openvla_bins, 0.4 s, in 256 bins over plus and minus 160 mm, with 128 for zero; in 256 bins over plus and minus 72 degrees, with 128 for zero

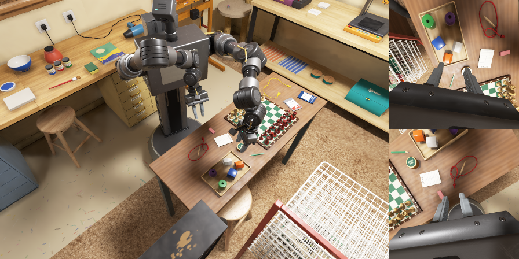R 24 -76 1199, 16 84 52, -92 31 -23, 27. L 213 72 1069, -12 63 77, -21 -77 60, 48. Base. Camera 1064, -1 -61 -79

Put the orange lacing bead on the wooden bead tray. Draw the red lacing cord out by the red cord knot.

128 126 126 128 128 128 62 127 125 126 128 128 128 111 128 128 128
